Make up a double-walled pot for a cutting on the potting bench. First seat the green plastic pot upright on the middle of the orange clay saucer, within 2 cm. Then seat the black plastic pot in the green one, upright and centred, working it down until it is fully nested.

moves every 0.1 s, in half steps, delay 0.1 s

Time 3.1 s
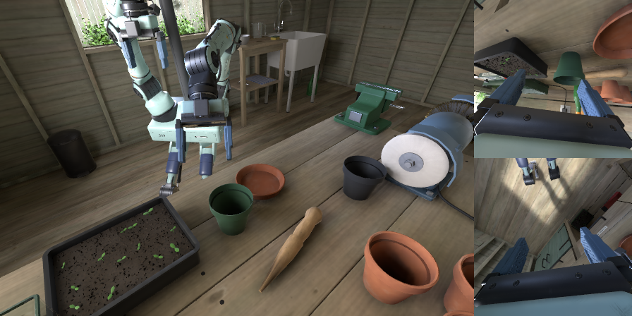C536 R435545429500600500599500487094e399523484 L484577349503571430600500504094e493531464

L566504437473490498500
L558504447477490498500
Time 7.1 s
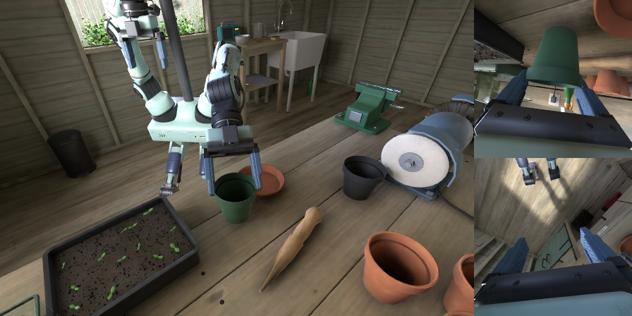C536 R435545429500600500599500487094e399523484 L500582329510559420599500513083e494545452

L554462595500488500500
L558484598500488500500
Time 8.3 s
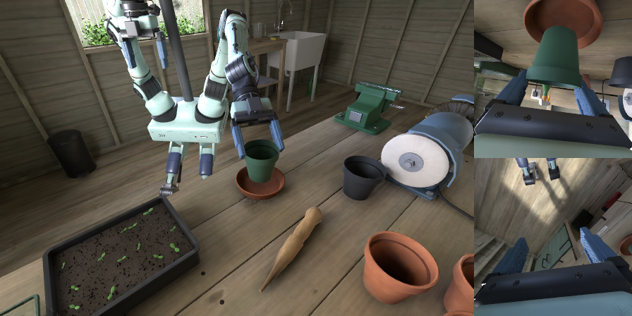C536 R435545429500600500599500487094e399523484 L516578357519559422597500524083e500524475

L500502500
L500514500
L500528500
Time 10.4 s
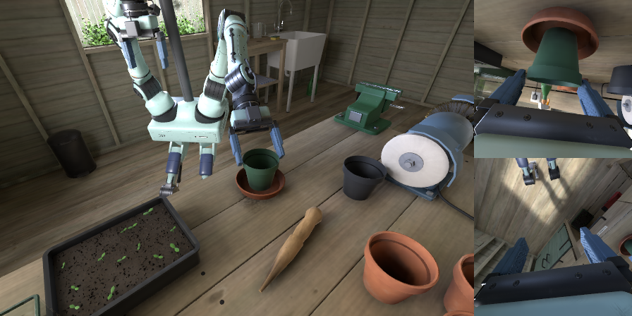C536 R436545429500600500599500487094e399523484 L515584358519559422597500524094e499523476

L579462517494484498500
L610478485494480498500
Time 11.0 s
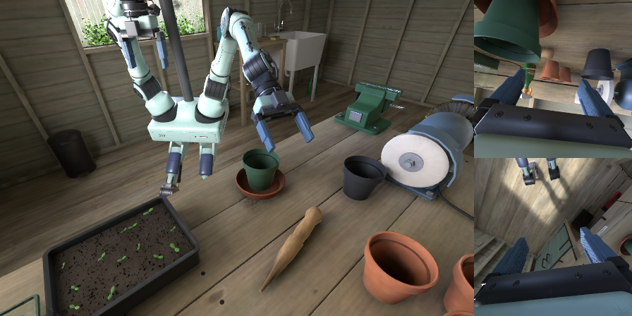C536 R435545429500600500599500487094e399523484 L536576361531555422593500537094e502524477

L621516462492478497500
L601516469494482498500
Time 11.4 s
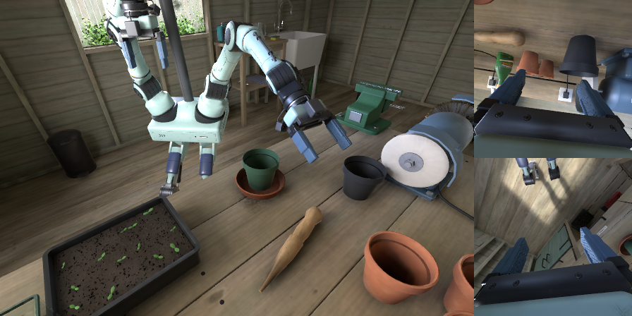C536 R436545429500600500599500487094e399523484 L557579354541551425588500548094e506533467

hold
hold
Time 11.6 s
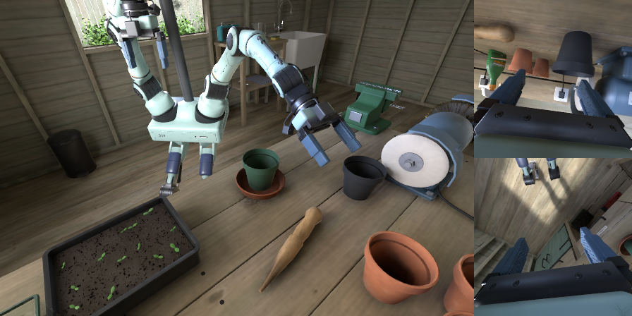C536 R436545429500600500599500487094e399523484 L561580353543551425586500550094e507536465

hold
L500502500
hold
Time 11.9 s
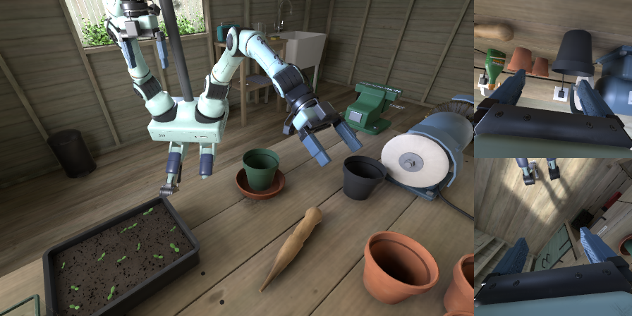C536 R435545429500600500599500487094e399523484 L561579353544550425586500551094e507536465

L501502496500500500460
L509512482500500500460
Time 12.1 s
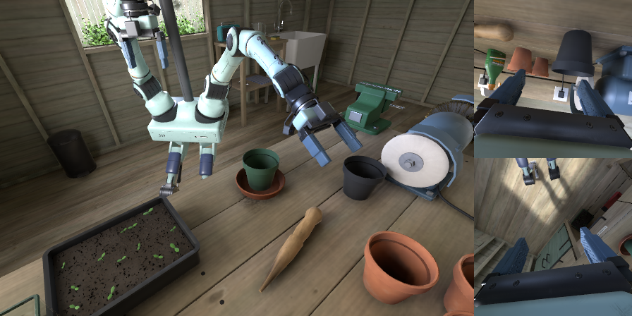C536 R435545429500600500599500487094e399523484 L561580353544550425586500551093e507536465

L520524465500500500460
L526532454500500500472
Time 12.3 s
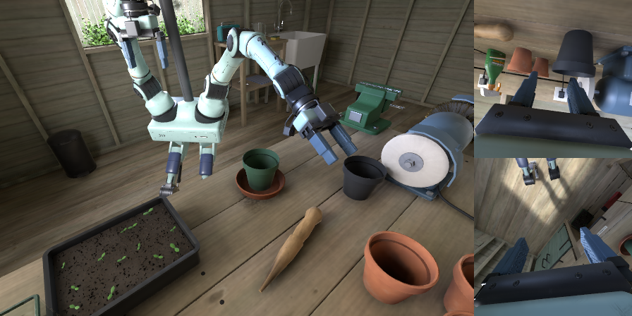C536 R435545429500600500599500487094e399523484 L561580352544550425586500551054e507536464

L526532452
L524528458
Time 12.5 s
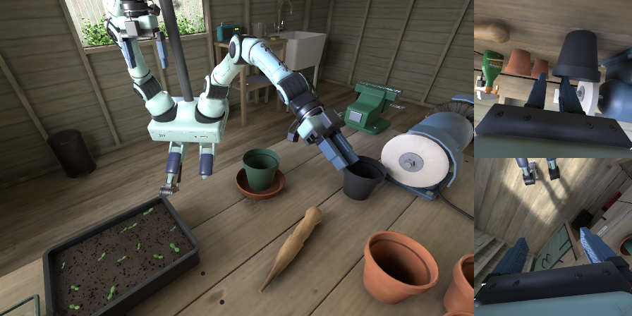C536 R436545429500600500599500487094e399523484 L564583348544550426586500551026e509541460

L522524463
L515518476
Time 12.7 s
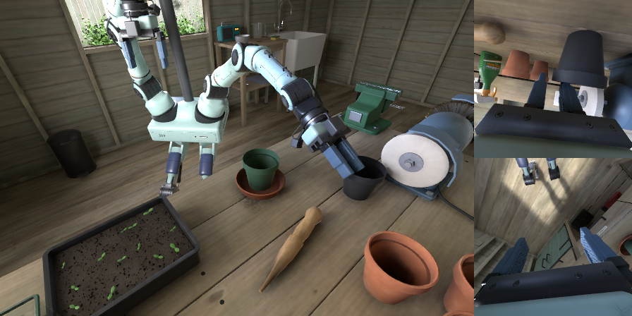C536 R435545429500600500599500487094e399523484 L565585345544550426586500551026e510547457

hold
hold
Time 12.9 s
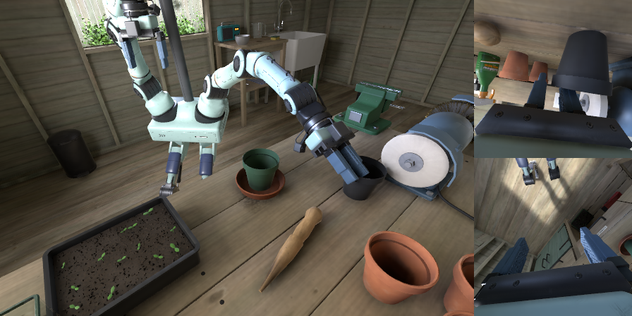C536 R436545429500600500599500487094e399523484 L567587342544551426586500551026e512552455

L500498500
hold
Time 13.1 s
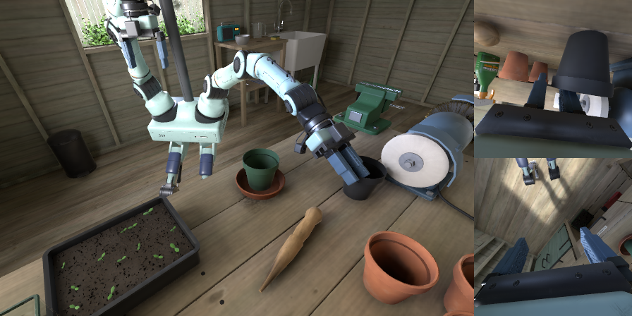C536 R435545429500600500599500487094e399523484 L567587342544550425586500551026e512552454

hold
L500500500500500500497
hold
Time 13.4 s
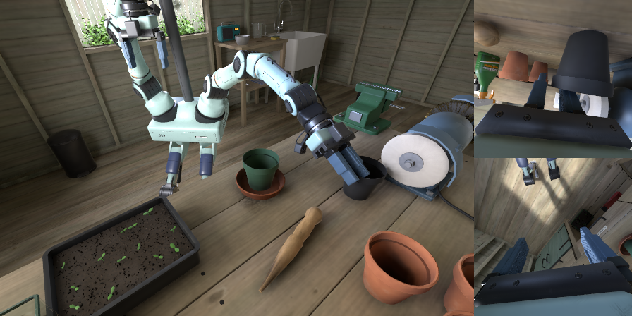C536 R435545429500600500599500487094e399523484 L567587342544550425586500551026e512552454

L500500500500500500497
hold
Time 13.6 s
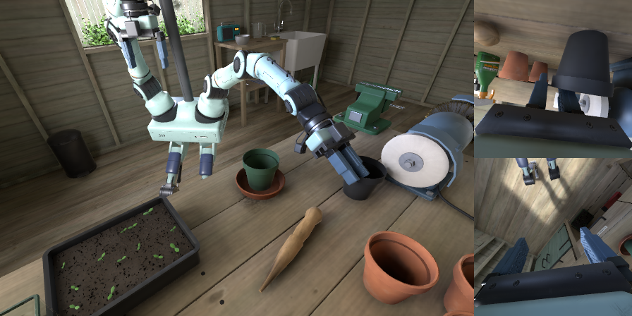C536 R435545429500600500599500487094e399523484 L567587342544550425586500551023e512552454

L500500500500500500497
hold
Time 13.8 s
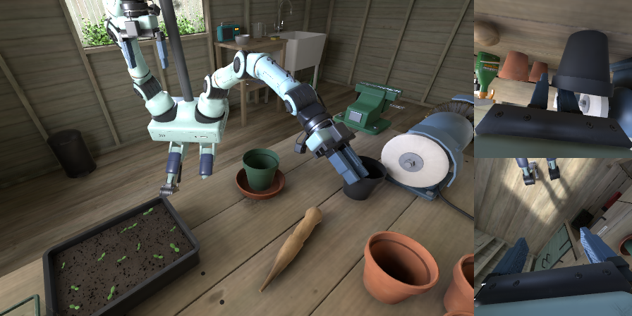C536 R435545429500600500599500487094e399523484 L567587342544550425586500551017e512552454

L500500500500500500497
hold
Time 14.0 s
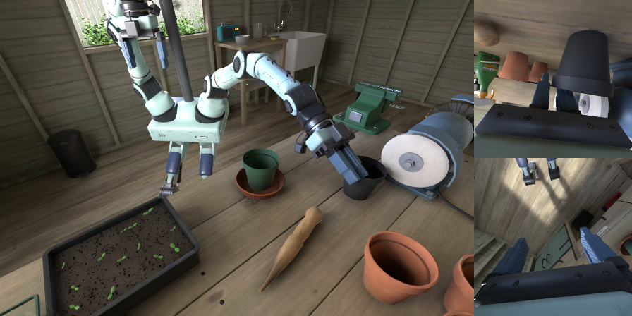C536 R435545429500600500599500487094e399523484 L567587342544550425586500551017e512552454

L500500500500500500497
hold
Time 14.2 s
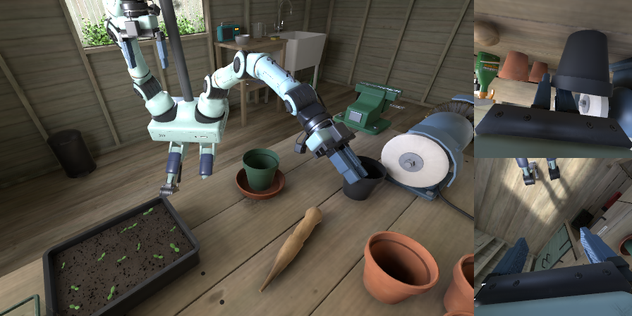C536 R435545429500600500599500487094e399523484 L567587342544550425586500551011e512552454

L500500500500500500497
hold
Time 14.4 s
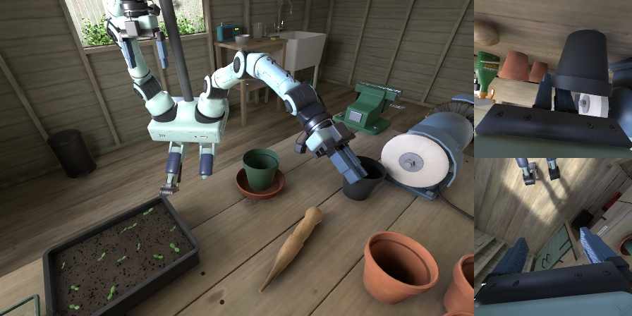C536 R435545429500600500599500487094e399523484 L567587342544550425586500551011e512552454

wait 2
L484476503500502500500
L466450506500504500500
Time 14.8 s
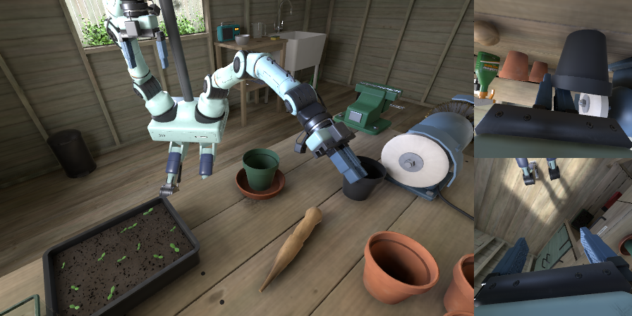C536 R435545429500600500599500487094e399523484 L567587342544550425586500551010e512552454

L443416511498508499500
L427400513500510500500
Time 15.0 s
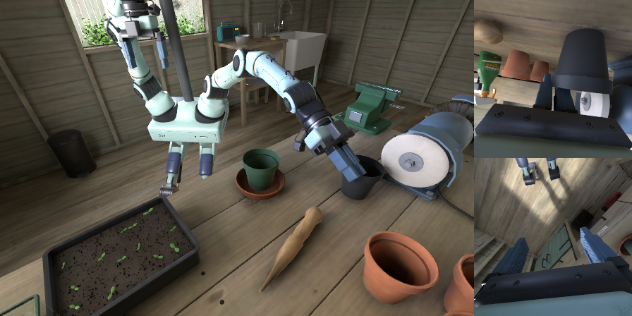C536 R436545429500600500599500487094e399523484 L566586342543550425586500550010e511550455

L413396517500512500500
L399404518500514500500e473432545
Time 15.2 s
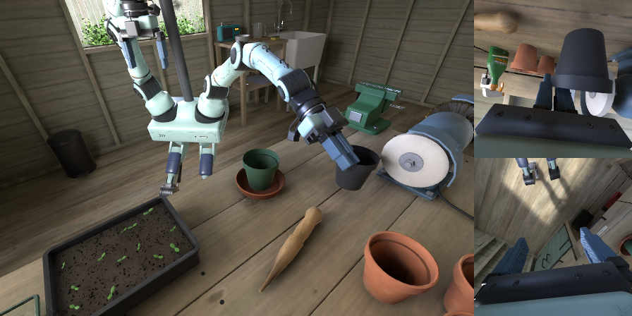C536 R435545429500600500599500487094e399523484 L560576343541550424588500548010e509544458

L384422521500516500500e472432552
L372442523500518500500
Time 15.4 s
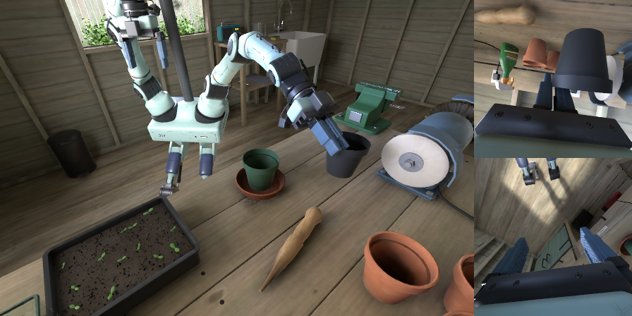C536 R436545429500600500599500487094e399523484 L552568345538550422590500544010e506539462

L362464526500520500500
L358484526500520500500
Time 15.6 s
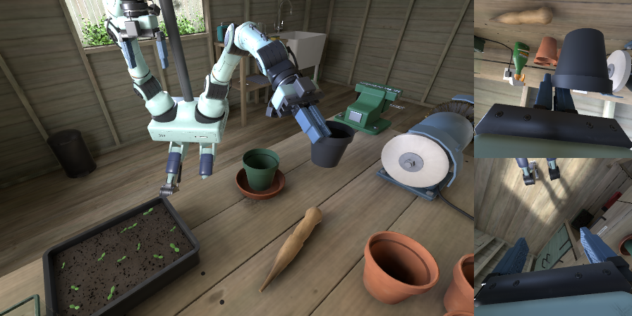C536 R435545429500600500599500487094e400523484 L542562347535550420592500540010e504533466

L362500526502520501500
L371508525502518501500
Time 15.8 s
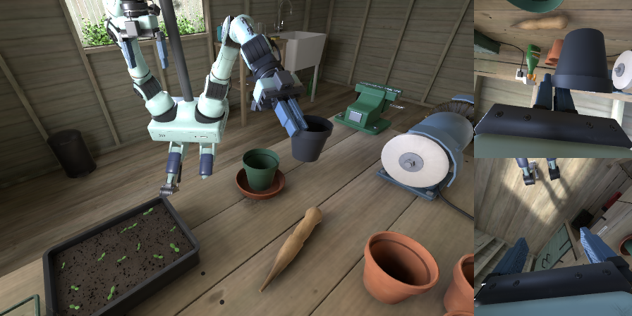C536 R435545429500600500599500487094e399523484 L530560349530550418594500534010e501528471

L388512520500516500500
L408516517500512500500
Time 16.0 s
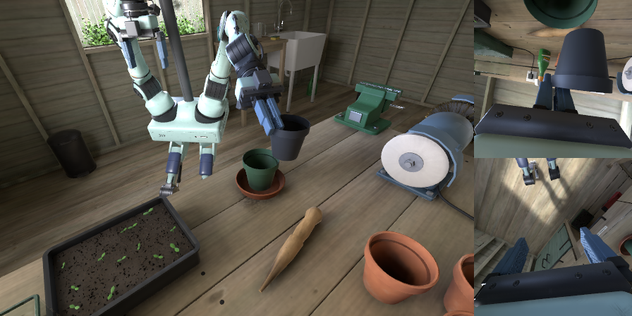C536 R435545429500600500599500487094e399523484 L519560351525550417596500529010e499525474

L438512511
hold
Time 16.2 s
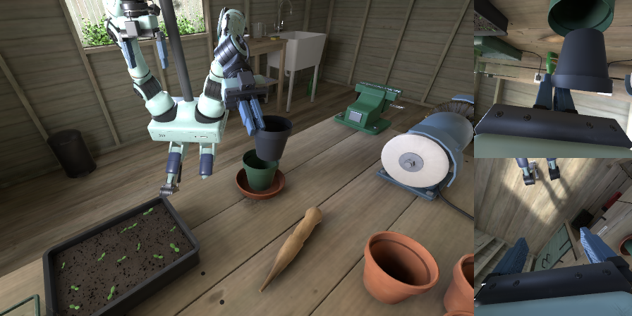C536 R435545429500600500599500487094e399523484 L512561352523550416597500526010e498523476

hold
hold
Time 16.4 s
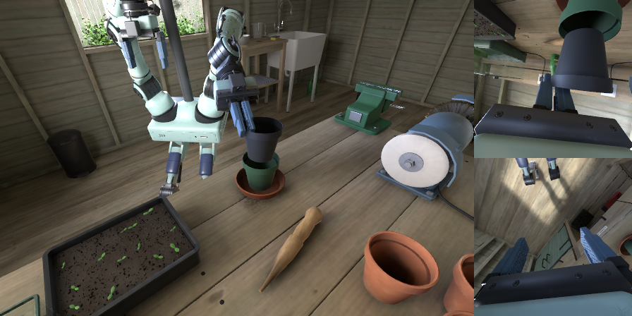C536 R435545429500600500599500487094e399523484 L506562353521550416597500524010e497523477

hold
L505508498509500499500
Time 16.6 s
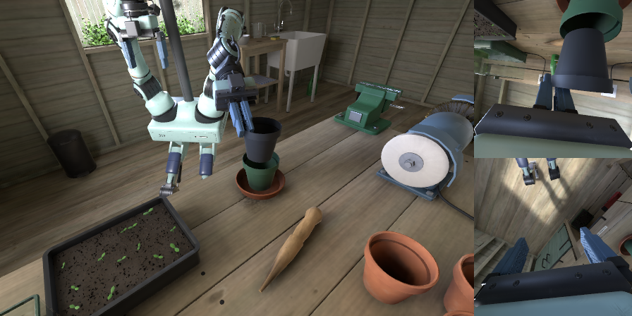C536 R435545429500600500599500487094e399523484 L506563353521550416597500524010e497523477

L508520495515500499500
L507536494515502499500
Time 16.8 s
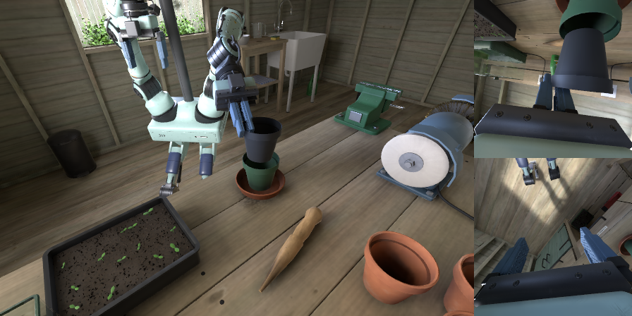C536 R435545429500600500599500487094e399523484 L507563353521552417597499524010e497523476

L503548497
L500556500
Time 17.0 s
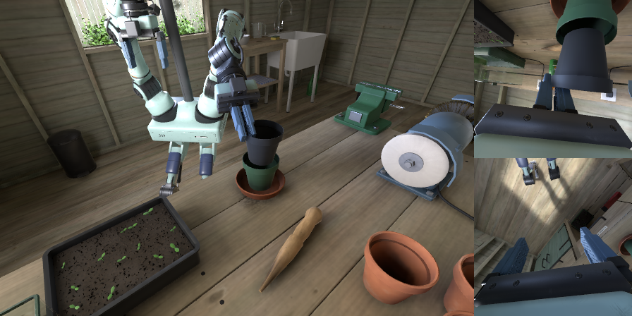C536 R435545429500600500599500487094e399523484 L507566352521556419597498524010e497524474

L500558500
L498554499
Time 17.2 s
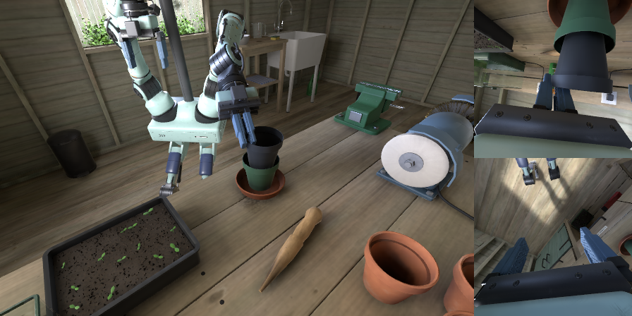C536 R435545429500600500599500487094e399523484 L507571353521556420597498523010e497525474

L500546500
L500530500
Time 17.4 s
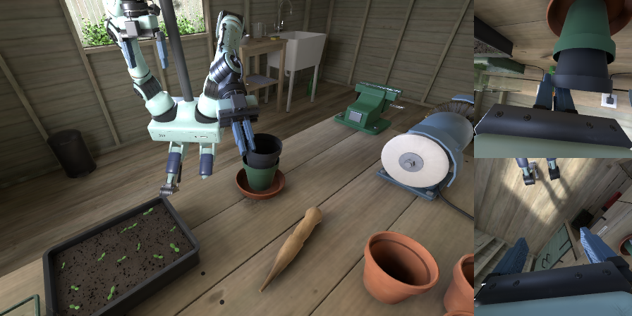C536 R435545429500600500599500487094e399523484 L507575352521556420597498523010e497525473

hold
hold
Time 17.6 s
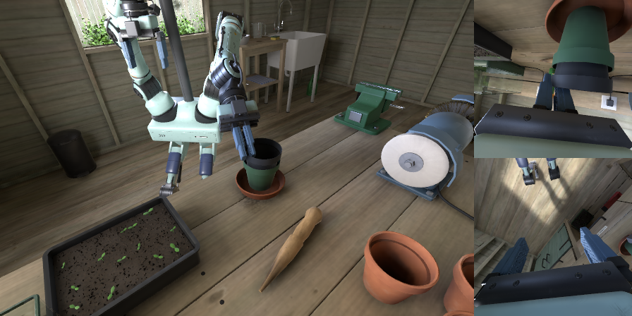C536 R435545429500600500599500487094e399523484 L507578352520556420597498523010e497525472

hold
hold
L500504500
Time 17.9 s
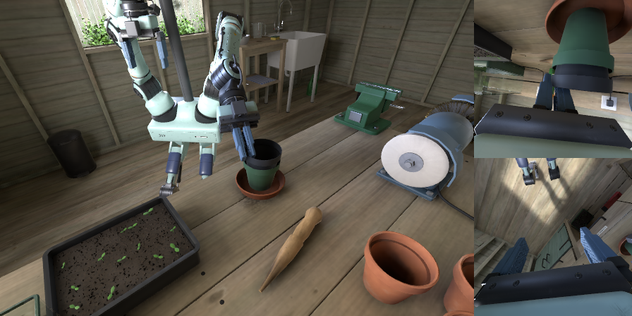C536 R435545429500600500599500487094e399523484 L507578352521556420597498523010e497526472

L500510500
L500514500
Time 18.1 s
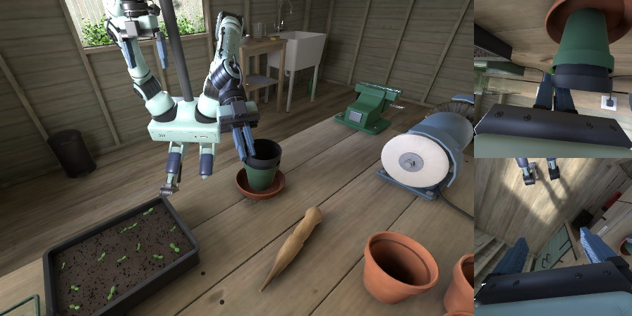C536 R435545429500600500599500487094e399523484 L507578352521556420597498523010e497526472

L500500500
hold
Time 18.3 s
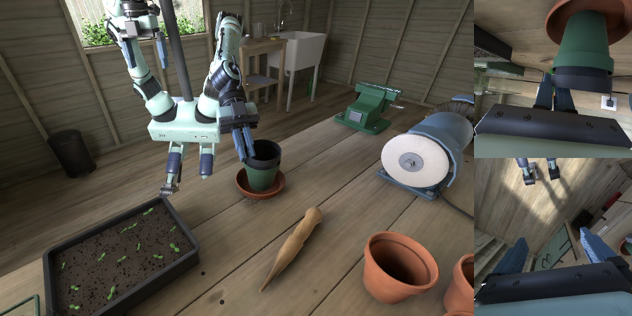C536 R435545429500600500599500487094e399523484 L507579352521556419597498523010e496526472

hold
hold
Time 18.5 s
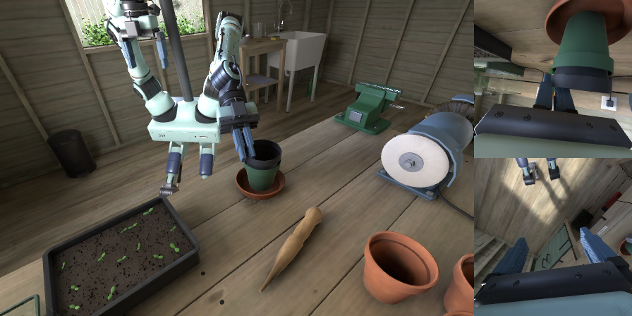C536 R436545429500600500599500487094e399523484 L507579352521556420597498523010e496526472

hold
hold
L500496500
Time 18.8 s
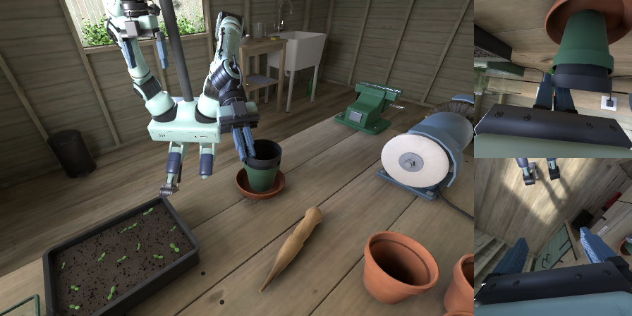C536 R435545429500600500599500487094e399523484 L507578352521556420597498523010e496526472

L502492501500496500500
L505492498502484501500
